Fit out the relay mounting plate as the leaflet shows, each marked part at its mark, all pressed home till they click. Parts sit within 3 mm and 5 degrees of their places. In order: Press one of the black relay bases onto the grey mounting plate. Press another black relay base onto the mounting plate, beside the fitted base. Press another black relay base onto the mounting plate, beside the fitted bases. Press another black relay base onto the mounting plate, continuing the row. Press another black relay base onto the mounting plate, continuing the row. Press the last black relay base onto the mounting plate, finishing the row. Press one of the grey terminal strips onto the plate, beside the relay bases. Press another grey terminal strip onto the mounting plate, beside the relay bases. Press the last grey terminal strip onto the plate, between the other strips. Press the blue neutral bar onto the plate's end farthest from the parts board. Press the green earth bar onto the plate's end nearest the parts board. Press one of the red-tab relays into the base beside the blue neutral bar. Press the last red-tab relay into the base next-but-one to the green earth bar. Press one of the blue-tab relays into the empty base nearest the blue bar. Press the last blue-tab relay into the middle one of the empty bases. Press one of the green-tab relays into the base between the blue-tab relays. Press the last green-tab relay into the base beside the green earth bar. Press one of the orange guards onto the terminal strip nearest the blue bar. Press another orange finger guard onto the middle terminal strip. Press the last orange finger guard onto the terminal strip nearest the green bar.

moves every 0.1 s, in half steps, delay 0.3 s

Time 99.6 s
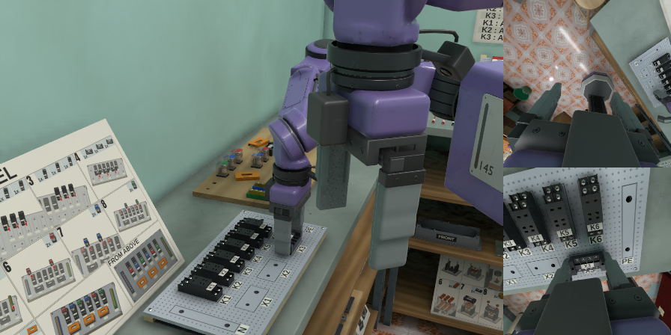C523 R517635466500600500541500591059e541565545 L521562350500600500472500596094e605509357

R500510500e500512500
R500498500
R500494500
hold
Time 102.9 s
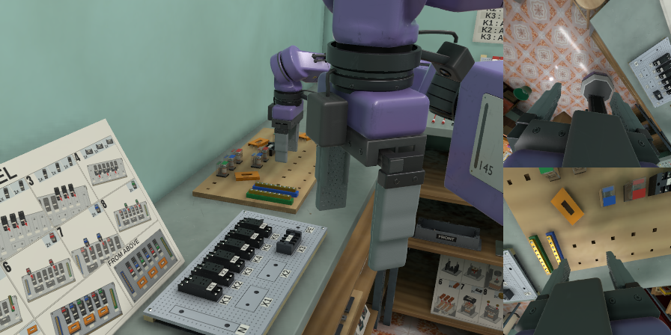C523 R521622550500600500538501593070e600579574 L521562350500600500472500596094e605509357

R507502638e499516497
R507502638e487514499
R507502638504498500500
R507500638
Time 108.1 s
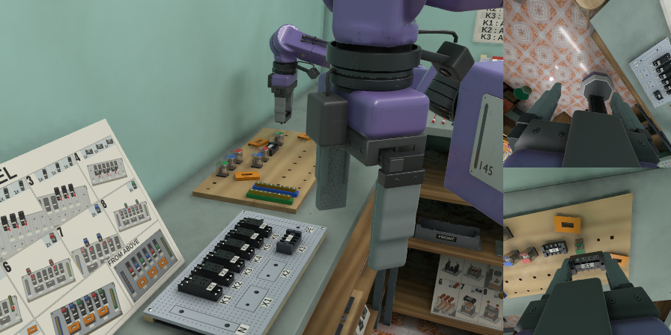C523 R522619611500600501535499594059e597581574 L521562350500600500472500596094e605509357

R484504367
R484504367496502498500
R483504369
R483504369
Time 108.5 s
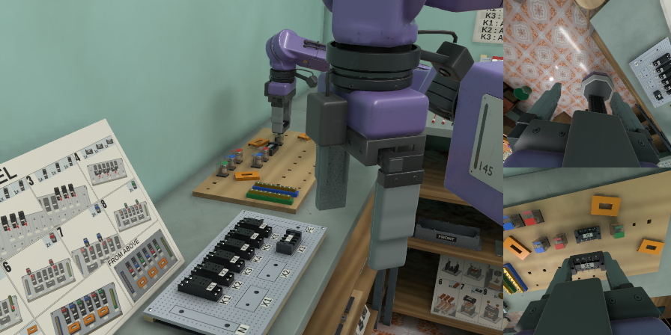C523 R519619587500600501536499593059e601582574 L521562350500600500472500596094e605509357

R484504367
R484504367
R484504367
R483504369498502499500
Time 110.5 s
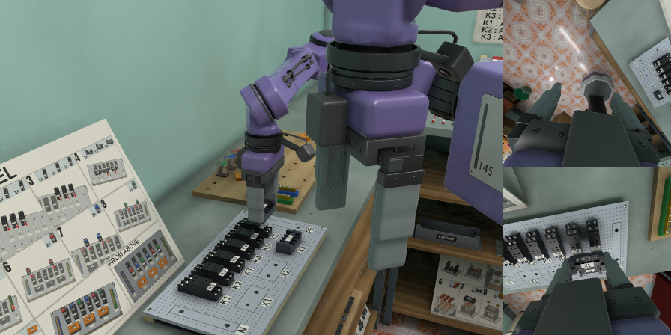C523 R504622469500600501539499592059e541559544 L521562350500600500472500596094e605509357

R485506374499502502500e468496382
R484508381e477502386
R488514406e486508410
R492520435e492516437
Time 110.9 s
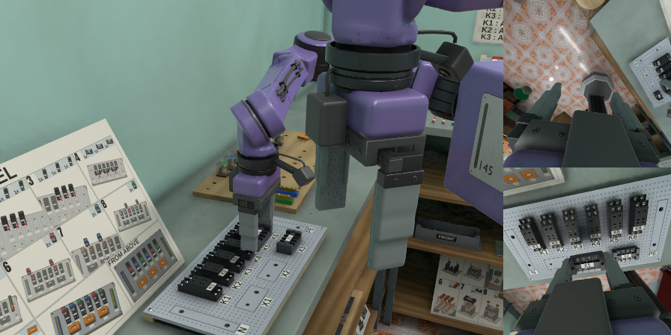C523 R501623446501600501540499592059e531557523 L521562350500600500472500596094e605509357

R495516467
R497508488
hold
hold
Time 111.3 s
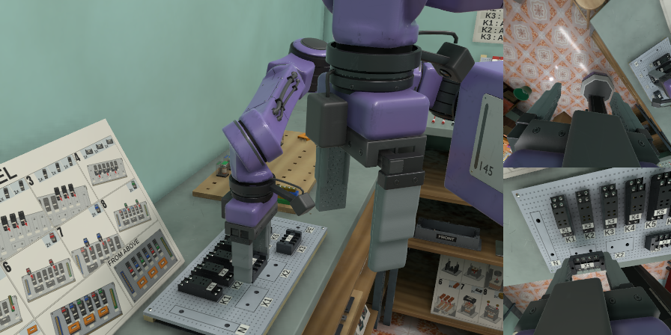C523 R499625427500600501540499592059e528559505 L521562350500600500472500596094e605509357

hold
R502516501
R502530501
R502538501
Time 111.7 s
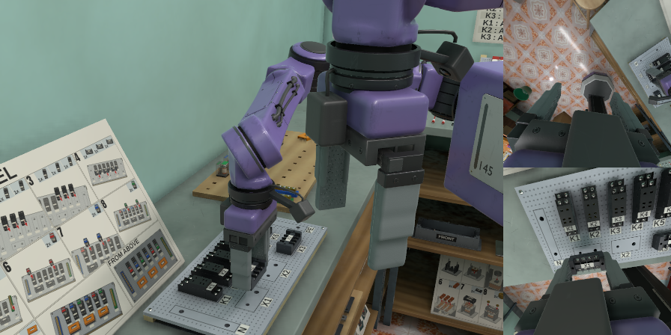C523 R499626426500600500540500592059e527559504 L521562350500600500472500596094e605509357

R502534501
R502530501
R502524501
R500522500e498516499
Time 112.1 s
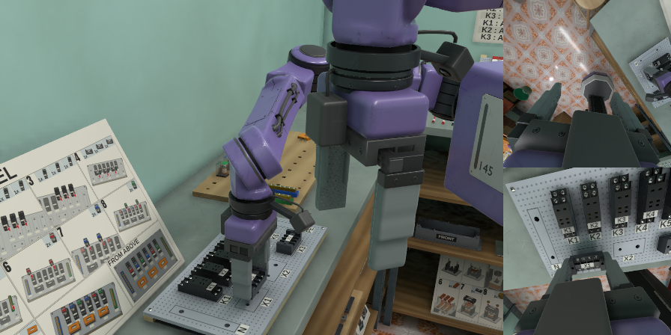C523 R499631426500600500540500592059e527561503 L521562350500600500472500596094e605509357

R500520500e498518499
R498522499
R498526499
R498528499
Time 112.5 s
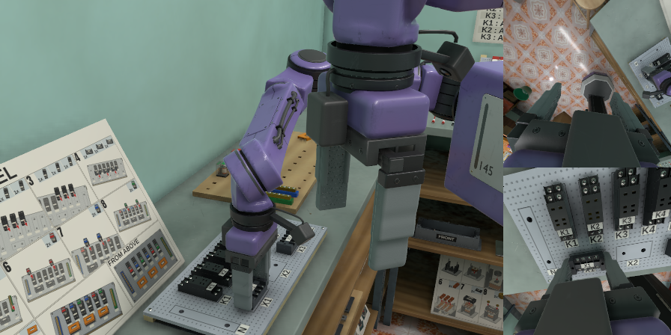C523 R499635426500600500540500592059e527563503 L521562350500600500472500596094e605509357

R498524499
R498510499
R498498499
R498494499
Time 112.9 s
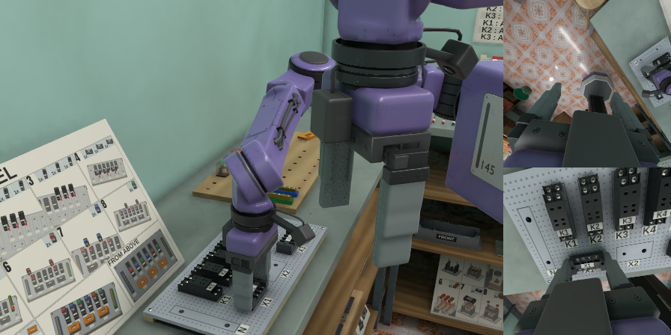C523 R499636426499600500540500591059e527564503 L522562351500600500472500596094e605509357

L499500497
hold
R498494499 L502498501
L499500502
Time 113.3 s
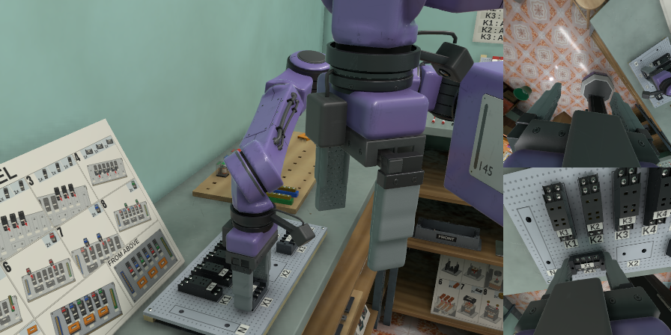C523 R499636426500600500540500592059e527564503 L521562350500600500472500596094e605509357

R498494499501500498511
hold
hold
R502500501500500500500
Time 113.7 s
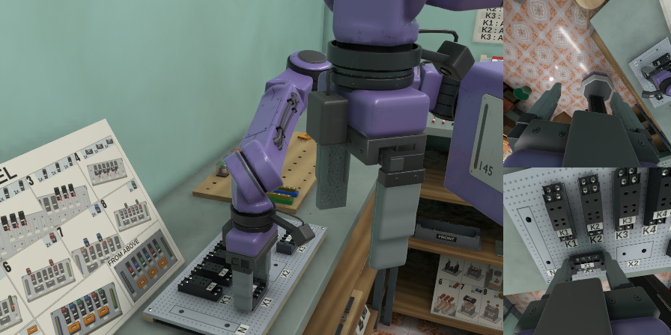C523 R499636426500600500540500592060e527564503 L521562350500600500472500596094e605509357

R502496501
R500476500
R500452504e503478508
R503436532e506470536
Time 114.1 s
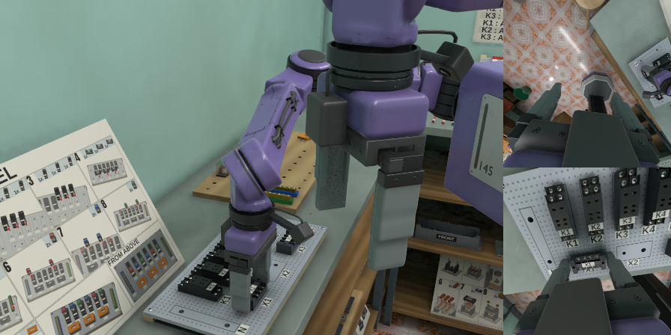C523 R499635426500600500540500592070e527563503 L521562350500600500472500596094e605509357

R506436564e509470566
R510454599e516478595
R510478621e524488610
R512494633e534502619
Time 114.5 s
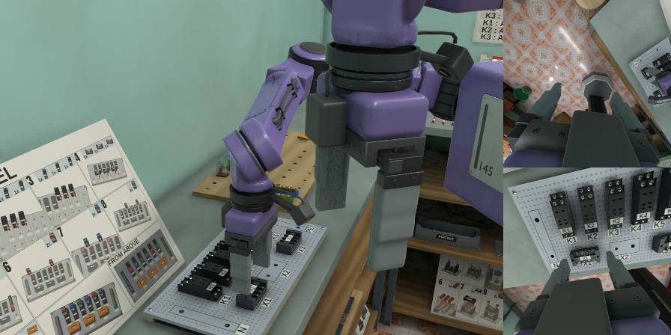C523 R499626429500600500540500591070e527560506 L521563350500600500472500596094e605509357

R511500635501498498500e542510618
R512500633e549516613 L501500498
R513502634
R513502634503498499500
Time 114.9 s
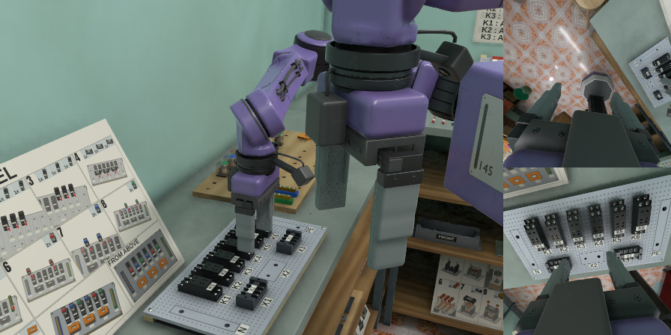C523 R501622450499600499540501592070e532557525 L521562350500600500472500596094e605509357

R513502636
R513502634
R513502634
R513502634501498498500
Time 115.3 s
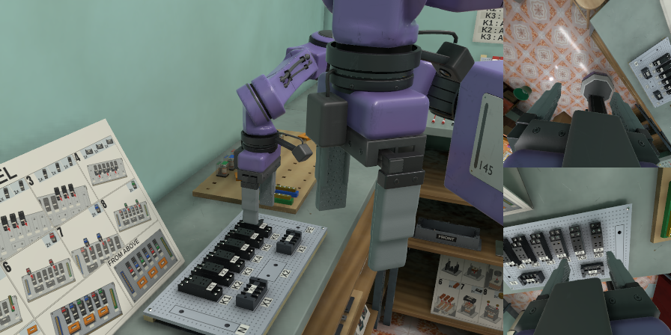C523 R503622474499600499539501592070e542560546 L521562350500600500472500596094e605509357

R511502635
R513502636
R513502634
R513502634503498499500
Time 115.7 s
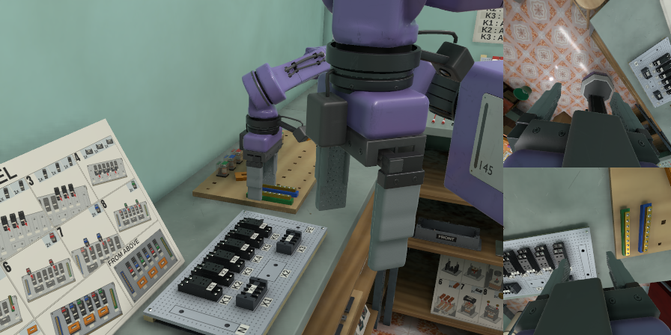C523 R505622499500600499538501592070e558564561 L521562350500600500472500596094e605509357

R511502635
R511502635e573524523
R513502636
R513502636
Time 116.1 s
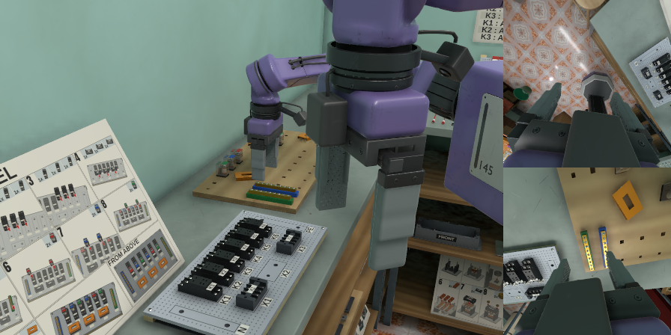C523 R507622523500600499537501593070e574571570 L521562350500600500472500596094e605509357

R513500636
R511502635500498500500
R513502636
R511502635
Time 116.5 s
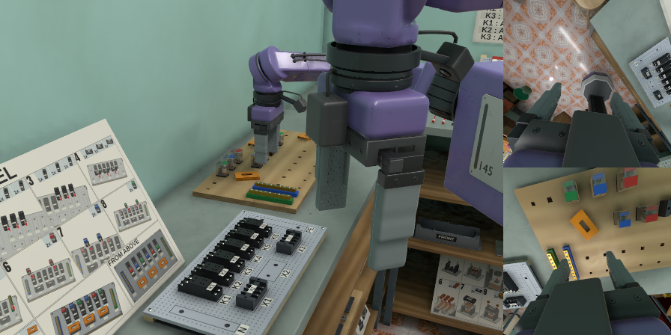C523 R509622547500600500537500593070e587575574 L521562350500600500472500596094e605509357

R512502633503498499500
R512504631
R512508622
R509518596
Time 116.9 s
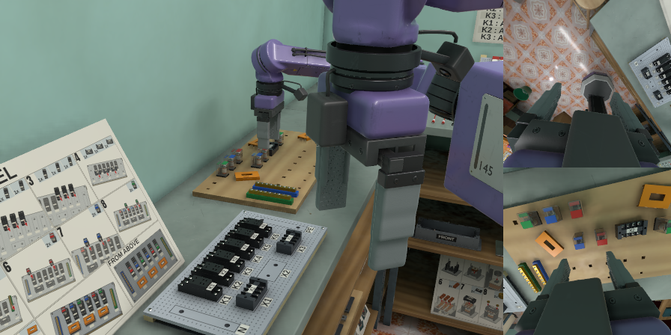C523 R511622572500600499536501593070e594578574 L521562350500600500472500596094e605509357

R507524567
R502520534
hold
hold
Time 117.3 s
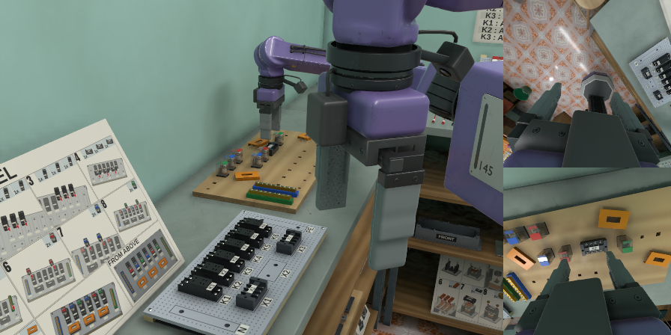C523 R513625592500600499536501593070e594578574 L521562350500600500472500596094e605509357

hold
hold
R502514501e505510498
R502530501
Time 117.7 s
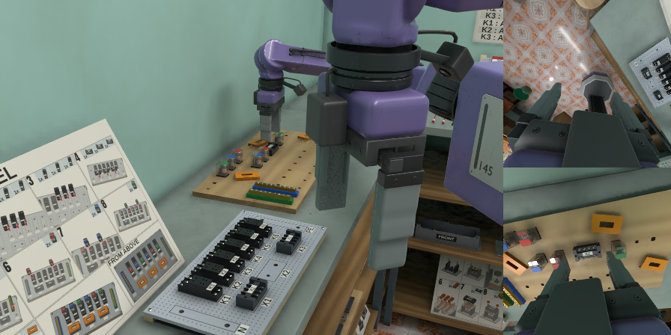C523 R513626595500600500535500593070e594579574 L521562350500600500472500596094e605509357

R500544500
R500548500
R500542500
R500530500
R500516500
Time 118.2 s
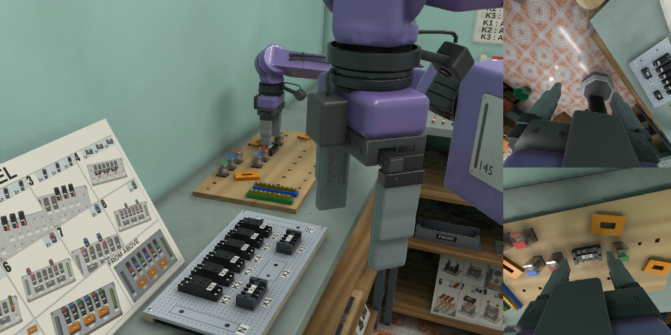C523 R513631595500600500536500593070e594580574 L521562350500600500472500596094e605509357

R500506500
hold
hold
R500500500500500500460
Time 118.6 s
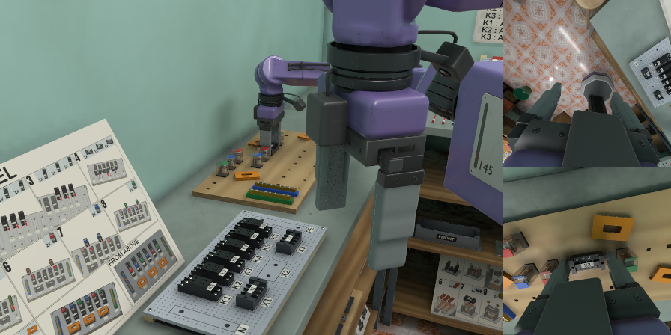C523 R513637595500600500536500593070e594580574 L521562350500600500472500596094e605509357

R500500500500500500460
R500500500500500500460
R500498500500500500490
R500498500500500500490
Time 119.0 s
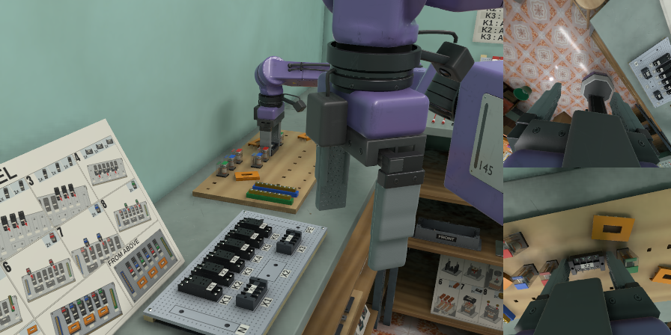C523 R513637595500600500536500593059e594581574 L521562350500600500472500596094e605509357

R500498500500500500490
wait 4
R501486498
R501466498
R501436498
R501416494
R499418460
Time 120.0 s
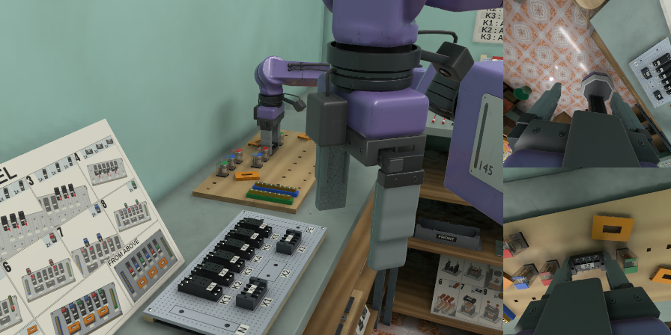C523 R513637595500600500535500593059e594580574 L521562350500600500472500596094e605509357

R496434421
R496462388
R495484372
R495500366498502499500
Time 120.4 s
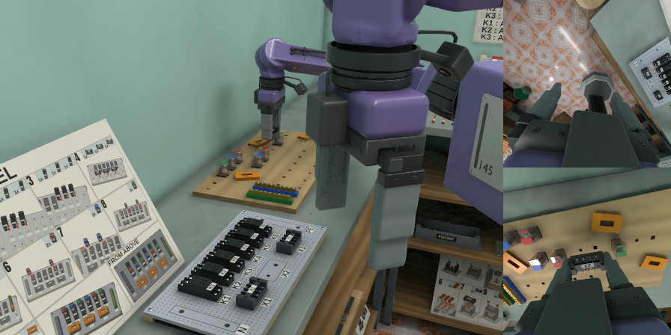C523 R513624593500600500536500593059e594579574 L521562350500600500472500596094e605509357

R494504363
R495504361
R495502361
R497504362498502499500
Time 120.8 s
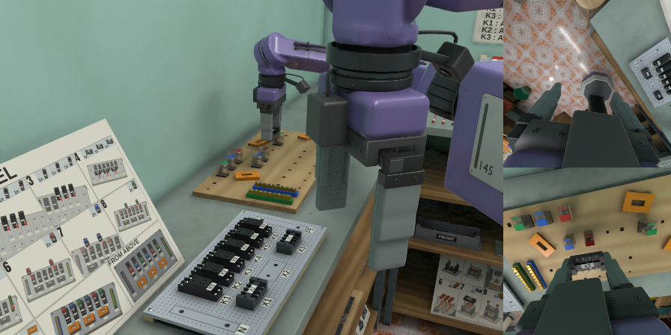C523 R512619572500600501536499593059e595577574 L521562350500600500472500596094e605509357

R496504364
R496504364
R494504363
R495504361499502502500
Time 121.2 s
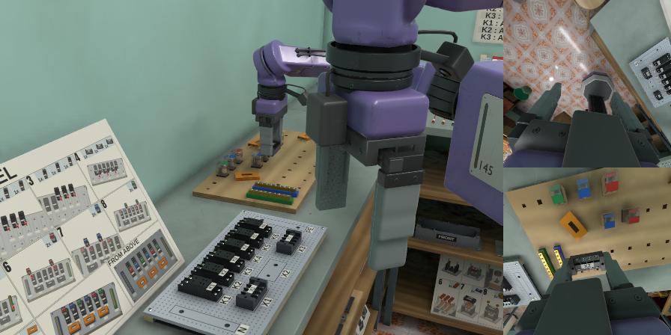C523 R511620547500600501537499593059e590575574 L521562350500600500472500596094e605509357

R495504361
R497504362
R496504364498502499500
R496504364
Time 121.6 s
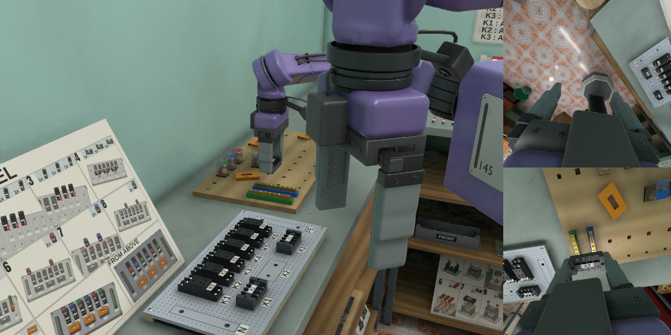C523 R510621523500600501538499593059e578571572 L521562350500600500472500596094e605509357

R496504364
R494502363
R494502363499502502500
R496502364
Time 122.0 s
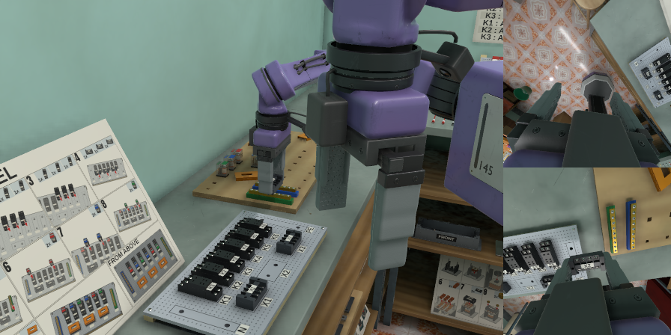C523 R510621498500600501539499592059e561566564 L521562350500600500472500596094e605509357

R496504364e424480401
R495506366497502501500e433486397
R496510375e443496399
R498516400
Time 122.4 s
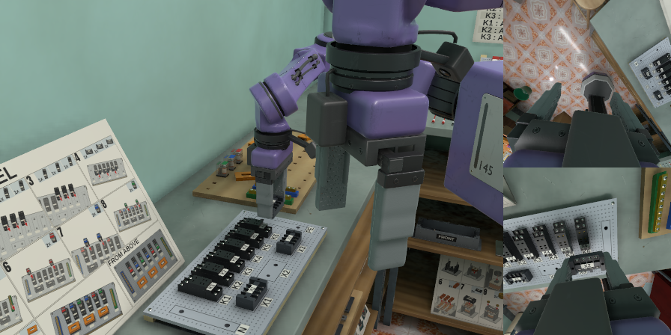C523 R509622473500600501540499592059e544561549 L521562350500600500472500596094e605509357

R499520429
R500516462
hold
R499502497
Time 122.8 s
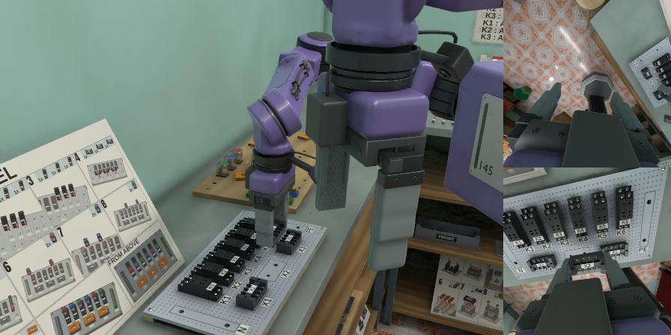C523 R508624451501600501540499591059e533559530 L521562350500600500472500596094e605509357

hold
hold
R501514498
R501530498
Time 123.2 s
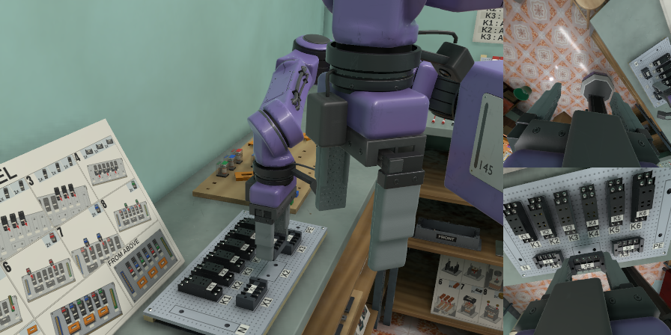C523 R508626446500600500540500591059e531559526 L521562350500600500472500596094e605509357

R500538500
R500536500e497524501
R500528500e498518499
R500524500e498516499
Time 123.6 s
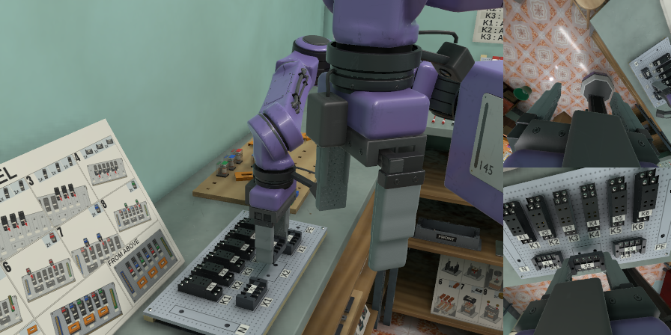C523 R508628446500600500541500591059e531560526 L521562350500600500472500596094e605509357

R500520500
R500520500
R500524500
R500524500
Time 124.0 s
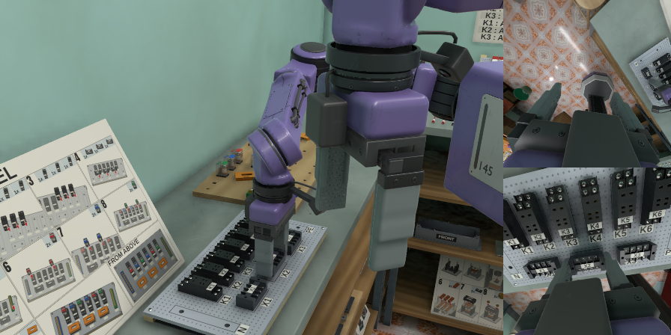C523 R508634446500600500541500591059e531563525 L521562350500600500472500596094e605509357

R500526500
R500522500
R498508499 L495502497
R498496499
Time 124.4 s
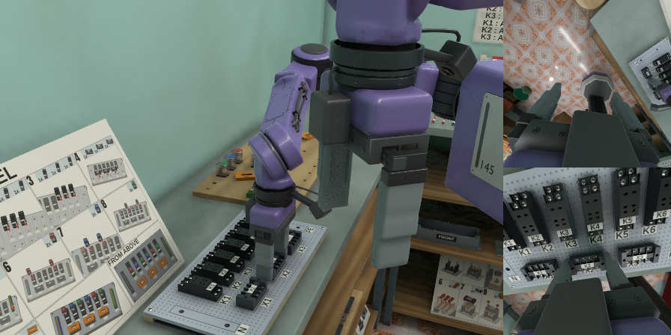C523 R508636446499600500540500591059e530564525 L522562350500600500472500596094e605509357

R498492499
hold
R500492500
hold
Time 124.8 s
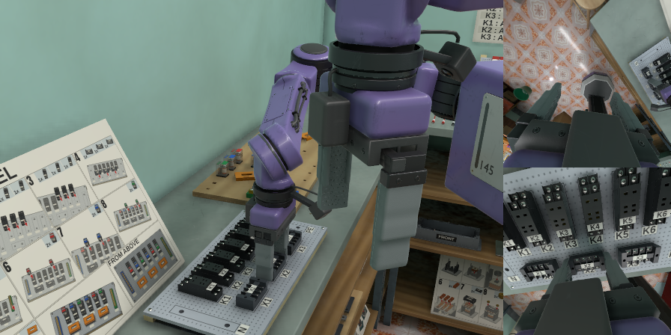C523 R508636446500600500540500591059e531564525 L521562350500600500472500596094e605509357

hold
R500492500500500500511
L502500501
hold
hold
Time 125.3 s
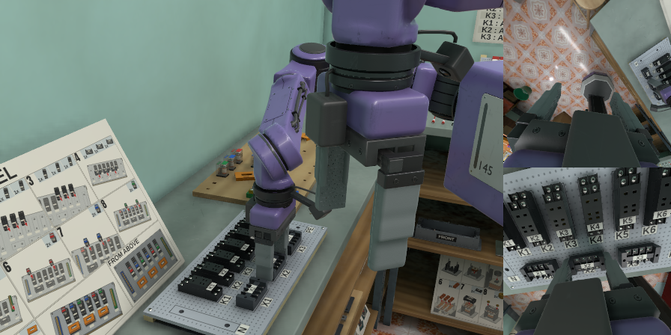C523 R508636446500600500540500591059e531563525 L521562350500600500472500596094e605509357

R500498500
R500478500e501498503
R500454504
R504438530
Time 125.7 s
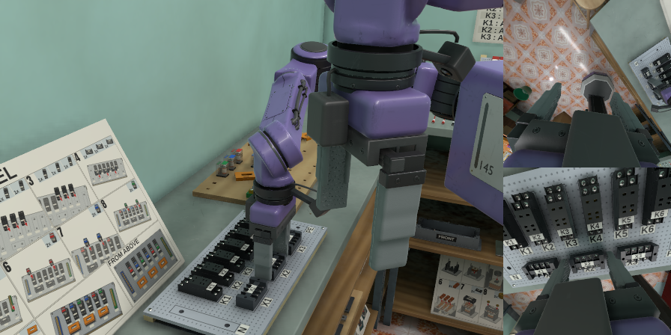C523 R508635446500600500540500591070e531563525 L521562350500600500472500596094e605509357

R504440563
R506460597e542492585
R507484620501498498500e555508600
R509502629501496498500e567522608
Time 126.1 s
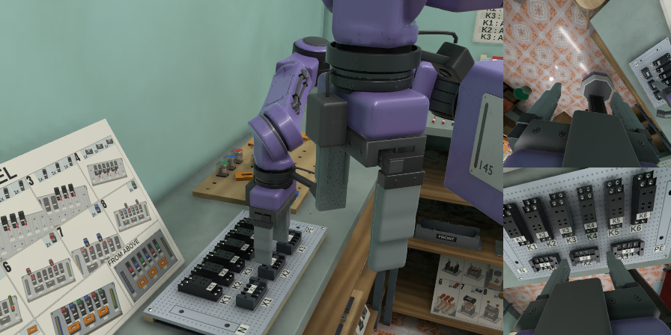C523 R508626449500600500540500591070e532561527 L521562350500600500472500596094e605509357

R510508632501496498460e576524603
R512510633503498499460e581526592
R512510633503498499471
R510510632
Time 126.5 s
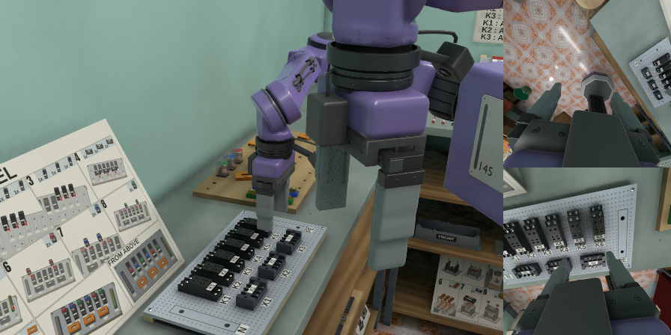C523 R509623470500600499539501592069e541561545 L521562350500600500472500596094e605509357

R510510632501496498500
R509510634
R510512632503496499500
R509514629 L500500500
